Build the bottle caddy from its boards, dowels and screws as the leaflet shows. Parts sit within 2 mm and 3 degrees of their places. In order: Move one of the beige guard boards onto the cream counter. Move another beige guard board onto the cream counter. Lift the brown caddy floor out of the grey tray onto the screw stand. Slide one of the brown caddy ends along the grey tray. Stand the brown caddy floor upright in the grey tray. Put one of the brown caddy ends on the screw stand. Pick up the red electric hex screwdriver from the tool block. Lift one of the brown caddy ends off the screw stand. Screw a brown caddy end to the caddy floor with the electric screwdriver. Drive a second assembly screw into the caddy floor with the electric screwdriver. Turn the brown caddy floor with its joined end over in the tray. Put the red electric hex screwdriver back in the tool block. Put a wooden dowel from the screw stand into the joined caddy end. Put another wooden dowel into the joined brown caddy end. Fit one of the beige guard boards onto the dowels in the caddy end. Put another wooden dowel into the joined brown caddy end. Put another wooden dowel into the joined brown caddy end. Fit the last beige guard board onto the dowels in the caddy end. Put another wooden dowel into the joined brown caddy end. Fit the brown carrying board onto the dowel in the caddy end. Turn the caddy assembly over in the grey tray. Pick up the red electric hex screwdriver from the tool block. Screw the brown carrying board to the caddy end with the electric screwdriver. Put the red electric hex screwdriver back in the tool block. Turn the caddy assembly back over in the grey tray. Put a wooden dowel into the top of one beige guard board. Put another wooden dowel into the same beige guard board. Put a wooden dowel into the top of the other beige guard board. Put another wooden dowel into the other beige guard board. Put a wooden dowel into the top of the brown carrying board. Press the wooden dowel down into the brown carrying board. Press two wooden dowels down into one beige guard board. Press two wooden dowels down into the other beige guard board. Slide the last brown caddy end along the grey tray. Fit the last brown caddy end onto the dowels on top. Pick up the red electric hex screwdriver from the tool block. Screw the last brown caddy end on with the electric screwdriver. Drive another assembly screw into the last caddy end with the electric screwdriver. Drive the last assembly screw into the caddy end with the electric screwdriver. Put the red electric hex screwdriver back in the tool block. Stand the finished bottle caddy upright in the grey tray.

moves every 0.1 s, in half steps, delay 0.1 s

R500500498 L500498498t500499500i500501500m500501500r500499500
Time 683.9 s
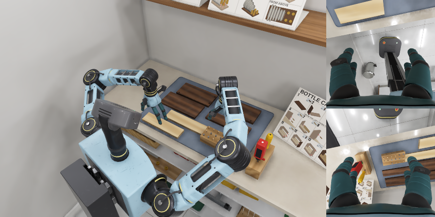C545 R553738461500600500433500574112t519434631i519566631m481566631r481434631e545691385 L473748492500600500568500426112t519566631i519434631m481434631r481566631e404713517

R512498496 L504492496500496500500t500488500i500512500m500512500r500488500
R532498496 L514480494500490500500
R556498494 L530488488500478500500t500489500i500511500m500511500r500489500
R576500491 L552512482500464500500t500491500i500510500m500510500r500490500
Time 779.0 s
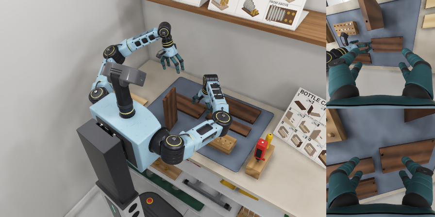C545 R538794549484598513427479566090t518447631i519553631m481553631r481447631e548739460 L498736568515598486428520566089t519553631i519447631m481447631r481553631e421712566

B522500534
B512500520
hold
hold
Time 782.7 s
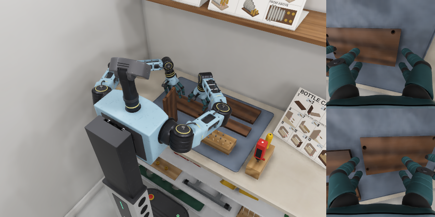C545 R533805563483598513422479559090t518447631i519553631m481553631r481447631e552744480 L499805588516598487422521559089t519553631i519447631m481447631r481553631e418739571

R498554496 L500554496
R500546496 L500544498
R498534496 L500534496
R496520498 L500518496
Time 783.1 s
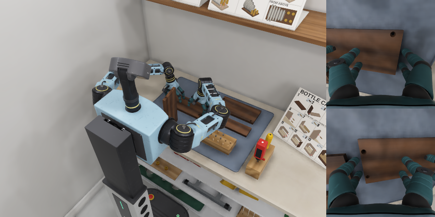C545 R533814562483598513421479558090t518447631i519553631m481553631r481447631e550749480 L499814588516598488422520559089t519553631i519447631m481447631r481553631e419743570

R494508500 L504508494
R492502502 L506502492
R492498502 L506500492
R492498504 L506498492
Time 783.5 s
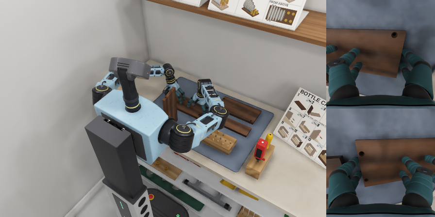C545 R532816563483598513422479558090t518447631i519553631m481553631r481447631e549750480 L500816588516598488422520559089t519553631i519447631m481447631r481553631e420744570

R492498504 L508498492
L506498492r500499500
Rt500503501 Lt500496501i500504501m500504501r500495501
Rr500504501 Lt500491501i500511501m500510501r500487502
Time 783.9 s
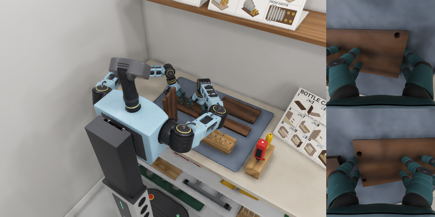C545 R532816564483598513422479558093t518444630i519553631m481553631r481444630e548750481 L501816587516598488422520559092t519556631i519447631m481447631r481556631e421744570

Rt500505501r500505501 Lt500486502i500518501m500518501r500479502
Rt500504501i500498500m500499500 Lt500485501i500518500m500518500r500477501
Rt500508501i500492501m500492501r500511502 L504498494i500510500m500511500r500482501
Rt500513502i500484501m500485501r500519502 Lt500495500i500496499m500496499r500492500
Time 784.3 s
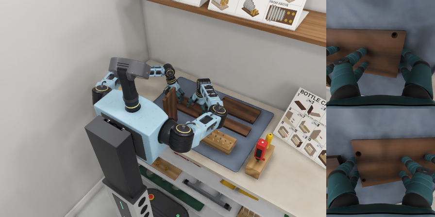C545 R532816564484598512421480559094t518442630i519552631m481553631r481442630e548750481 L500816588516598488422520559069t519549632i519464632m481464632r481549632e421744570

R494498500t500518502i500480500m500480500r500526502 Lt500502500i500486499m500485499r500501500
Rt500515502i500487500m500487500r500521502 Li500486499
Rt500508501i500499500m500499500r500513501 Lr500498500
Rt500503501i500507501m500507501r500506501
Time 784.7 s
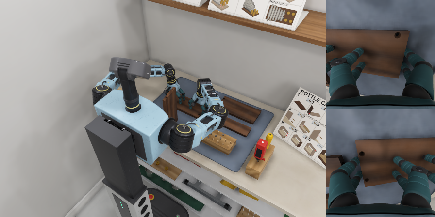C545 R532816563484598512422480559068t518450632i519535632m481535632r481450632e548750481 L501816587516598488422520559086t519556630i519454632m481453632r481557630e421744570

R490492502t500501500i500510500m500510500r500503500 L502494494
R492484500t500501500i500509500m500509500r500502501 L502486494
R494474500t500501500i500508499m500508499r500502500 L504474494
R496462498t500501500i500506499m500506499 L504462492
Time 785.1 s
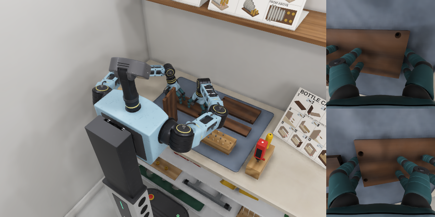C545 R532815564484598512421479558082t518446631i519544632m481545632r481446631e548749481 L501815587516598488422520559089t519557631i519451631m481451631r481557630e421744570

R494452500i500505499r500503500 L504450492
R494442500m500503500r500503501 L504442494
R494440500t500503501 L504440494
R494442500t500503501i500502500m500502500r500504501 L504444494
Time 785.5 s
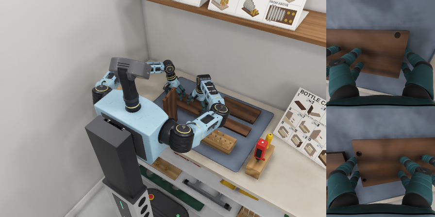C545 R531807564484598513422479558090t518443630i519549631m481550632r481443630e550747481 L501808587516598488422520559088t519556631i519451631m481451631r481556630e420741570

R494450500t500504501i500501500r500506501 L504450492
R494460500t500509502i500495501m500495501r500511502 L504458494
R494470500t500513502i500488501m500488501r500517502 L504470494
Rt500516502i500484501m500484500r500522502 L504482494
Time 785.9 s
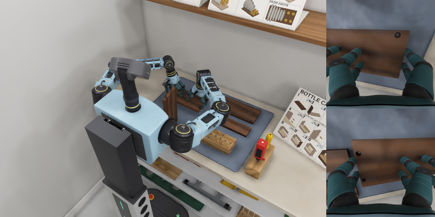C545 R531800564484598513422479558089t518443631i519548632m481549632r481443630e551744481 L501800587516598488422520559089t519556631i519451631m481451631r481557630e419738571

Rt500514501i500488500m500488500r500520502
Rt500508501i500498500m500498500r500513502 Lm500501500r500491502
Rt500504501i500506500m500506500r500507501 Lt500490501i500503500m500503500r500487502
Rt500502501i500509500m500509500r500504501 Lt500488502i500505501m500506501r500484503
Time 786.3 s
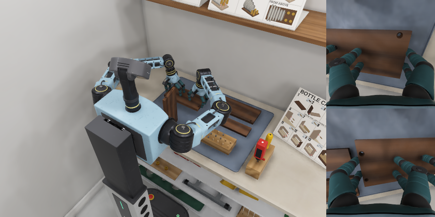C545 R532799564484598512422480559072t518448631i519537632m481537632r481448632e551743481 L501799587516598488422520559091t519559630i519451631m481451631r481559629e419737571

R494492500t500501500i500510499m500510499r500503500 L506492492
R494474500i500508499m500508499r500504500 L504474492t500491501i500502500m500502500r500488502
R494452500t500504500m500506499r500505500 L504452492t500493501i500499500m500499500r500491502
R494430500t500505501i500504500r500505501 L504430492i500498500m500497500
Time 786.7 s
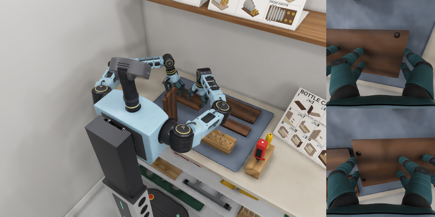C545 R531797564484598512422479559088t518443630i519547632m481548632r481442630e551743481 L501797587516598488422520559083t519555630i519455632m481456632r481555631e419737571

R494416498 L502416492t500495501i500497500r500493501
R494406498m500502500 L502404492m500497500r500494501
R494398498t500508501i500497500m500498500r500510502 L502398492
R492394496t500512502i500491501m500492501r500516503 L500394492t500496501
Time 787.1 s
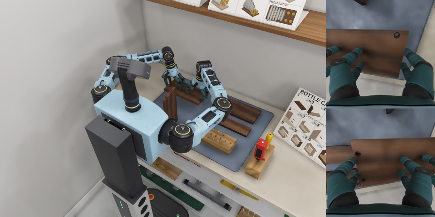C545 R531783564484598513422479559092t518442630i519550632m481550632r481442630e552738481 L501783587516598488422520559086t519555630i519453632m481453632r481555631e418732572

R490394492t500513502i500488501m500488501r500518503e498444508 L498394488i500499500
R486394486t500510502i500493501m500493501r500514502e498448508 L494394482
R482394482t500506501i500501500m500500501r500509501e496450506 L490396476m500499499r500493501
R478396476t500504501i500505500m500505500r500506501e498456500 L486398470t500492501m500500499r500491501
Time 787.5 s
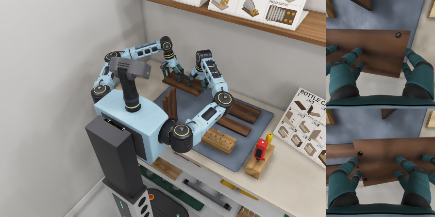C545 R531766563484598513422480559078t518446631i519540633m481541633r481446632e553729481 L500766586516598488422520559089t519557630i519452632m481452632r481558630e418726572

R474398472t500503500i500507499m500506499r500504500 L482400466i500502500m500502500r500489502
R470404466t500503501i500506499m500506499r500503500 L478404460t500492501
R468410464t500503501i500505499m500505499 L476410458i500501499m500501500r500491501
R470420462r500504501 L474418458t500494501i500499500m500499500
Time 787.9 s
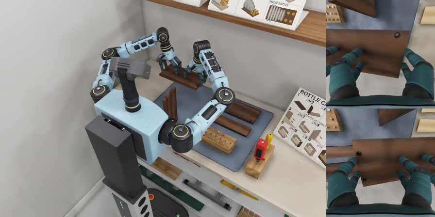C545 R527750558484598513422479559088t518443630i519547632m481547632r481443630e553722481 L496750581516598488422520559086t519555630i519453632m481453632r481556630e416719572

R472428464t500506501i500501500m500501500r500507501 L476428460r500493501
R474440468t500510501i500494500m500494500r500513502 L480440464t500495501r500494501
R478450472t500514502i500488501m500488501r500518503e498466496 L482450470i500499500m500499500
R482460478t500513502i500490501m500490501r500517502e498466494 L486462476t500496501m500499500e494478496
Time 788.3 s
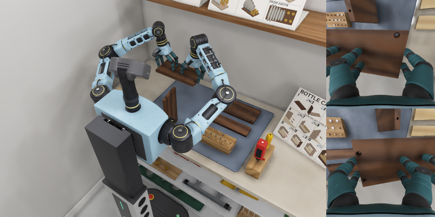C545 R523739553484598513422479559089t518443630i519548632m481548632r481443630e554717479 L492739576517598489422520559086t519555630i519452632m481452632r481555630e413715571

R484468484t500508501i500497500m500497500r500511501e498468494 L490470480e496476494
Rt500504501i500504500m500504500r500506501 L496480484e498484496
R490490494t500502500i500507499m500507499r500503500 Lm500499500
Rt500502500i500507499m500507499r500503500 Li500499500
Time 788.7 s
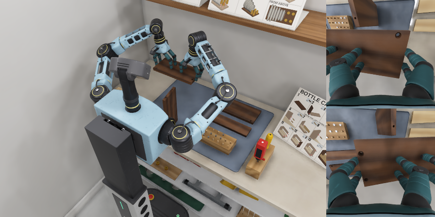C545 R521734550484598513422479559079t518447631i519542632m481542632r481447631e554713478 L490734573516598488422520559089t519557630i519452632m481452632r481557630e412711570

R496496498t500502500i500506499m500506499r500503500
Ri500505500m500505500r500503501
Rt500503501
R496494496i500503500m500503500r500503501 L500494492
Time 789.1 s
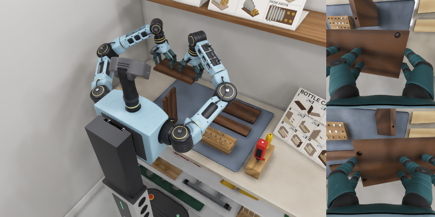C545 R521734550484598513422479558089t518444630i519549632m481549632r481444631e554712478 L490734573516598488422520559088t519556630i519451632m481451632r481556630e412711570

R496486496r500504501e496488504 L500486494e504490500
R496474498t500508501i500495500m500496500r500510501e496474504 L502472494r500494501e504476500
R498458498t500512502i500489501m500489501r500516502e496460504 L502458494e504460500
R496446498t500516502i500482501m500482501r500523502e496450504 L502444494e506450500
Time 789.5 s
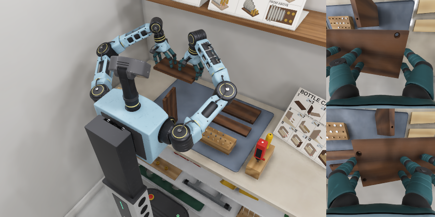C545 R521731550484598513422479559088t518444631i519548632m481549632r481444631e554710478 L490731573516598488422520559088t519556631i519451632m481451632r481556630e412710570

R496434496t500512502i500490501m500489501r500517502e494442506 L502432494e508442498
R494434498t500507501i500499500m500499500r500510501e494442506 L502434494e508444498
R494440498t500504501i500505500m500505500r500506501e494444506 L504440492t500492501i500501500m500501500r500490502e506446500
R494444498t500503500i500507499m500507499r500505500e496446504 L504444492t500491501i500502500m500502500r500489502e506448500
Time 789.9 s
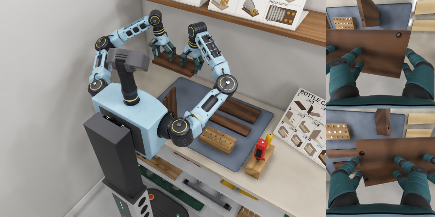C545 R521721550484598512422480559073t518449632i519538633m481538633r481449632e553701478 L490721573516598488422520559090t519558630i519451632m481451632r481559630e412700570

R496446498t500503500i500506499m500506499r500505500e496448504 L504444494i500503500r500488502e506448500
R496448498t500503500i500505499m500505499r500505500e496450504 L502448494i500502500r500489502e504450500
R496450498i500504500m500504500r500505501e496452504 L502450494r500491502e504452500
R496452498t500504501i500504500m500504500r500505501e496454504 L502452492i500499500e504454500
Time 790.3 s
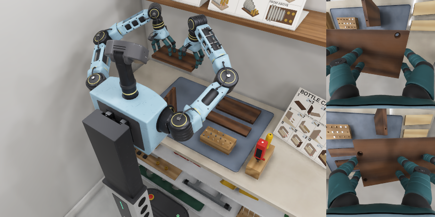C545 R521712550484598512422479559083t518445631i519544632m481545632r481445631e553692478 L490712573516598488422520559086t519556630i519453632m481453632r481556630e412691570

R496452498t500504501r500505501e496454504 L502452494t500494501m500499500e504456500
R496454498t500504501i500503500m500503500r500505501e496456504 L502454494t500495501r500493501e504456500
R496456498t500504501r500504501e498456504 L502456494e504458500
R496452498r500505501e496454504 L502452494i500499500e504456500
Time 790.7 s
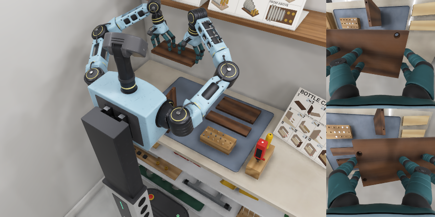C545 R521704550484598512422479558087t518444631i519548632m481548632r481444631e553685478 L490704573516598488422520559086t519555630i519453632m481452632r481556631e412683570

R496452498t500507501i500498500m500498500r500508501e496454504 L502452494r500494501e506456500
R496454498t500509501i500494500m500494500r500512501e498456504 L502454494m500499500e504456500
R496452498t500512501i500489500m500489500r500517501e498454504 L502452494e504454500
R496454498t500510501i500493500m500493500r500513501e498454504 L502454494e504454502
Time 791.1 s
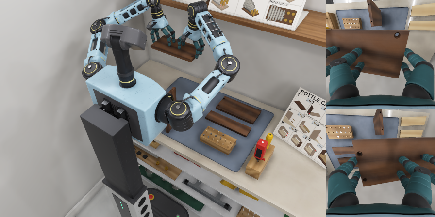C545 R521697550484598512422479559084t518445631i519545632m481546632r481445631e553677478 L490697573516598488422520559087t519556630i519452632m481452632r481556630e412676570

R496460498t500506501i500499500m500499500r500509501e500458502 L502462492t500495501e502458502
R496474498t500503501i500505500m500505500r500505501e500472502 L502476492e502472502
Ri500507500m500507500r500503501 Li500499499
Rt500502501i500507500m500507500r500503501
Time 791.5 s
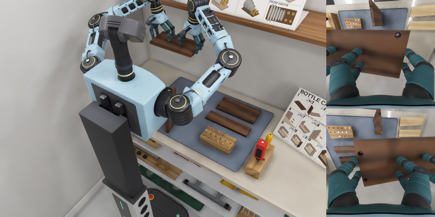C545 R521691550484598513422479559081t518446631i519543632m481543632r481446631e554670478 L490691573516598488422520559088t519557630i519452632m481452632r481557630e412669570

Ri500505500m500505500r500503501
Ri500504500m500504500r500503501 Li500499500r500493501
R496496496t500505501i500501500m500501500r500506501
Rt500509501i500494500m500494500r500512501
Rt500514502i500486500m500486500r500519502 B500499500
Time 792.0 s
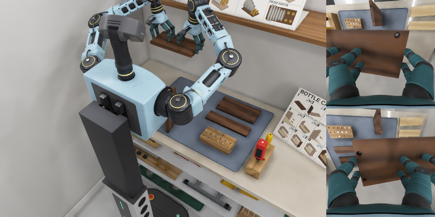C545 R521691550484598513422479558089t518444631i519549632m481549632r481444631e554669478 L490691573516598488422520559088t519556630i519451631m481452632r481556630e411668570

Rt500517501i500482499m500482499r500524501 B497494500
Rt500512501i500491500m500491500r500517501 B493485500
Ri500498499m500498499r500512500 B488474500
Rt500504500i500506500m500506500r500507500 B484464501
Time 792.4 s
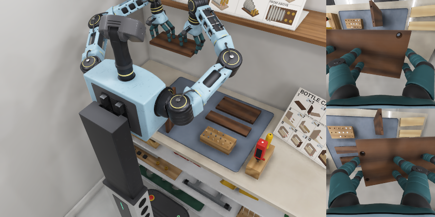C545 R522691549484598512422480559067t518451632i519534632m481535632r481451632e556669475 L490692572516598488422520559092t519559629i519451631m481452632r481559629e413668568

R502496484t500503500i500508500m500508500r500504500 B480455501
Rt500502500i500508500m500508500r500503500 L510492482 B477448501
Ri500507500m500507500r500503501 B475443500
Rt500503501i500505500m500506500r500503501 B474440501
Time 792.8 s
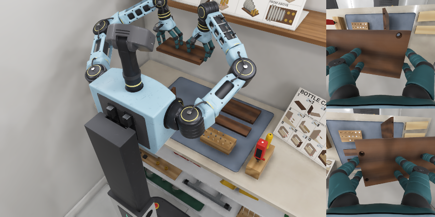C545 R532691530484598513421479558076t518448631i519541632m481541632r481449631e566670457 L501691553516598488422520559091t519558630i519451631m481452632r481559629e423668550

Rt500503501i500504500 B473439501
Ri500503499m500503499r500504500 B473440501
B474442500
Ri500502499m500502499 B476446500
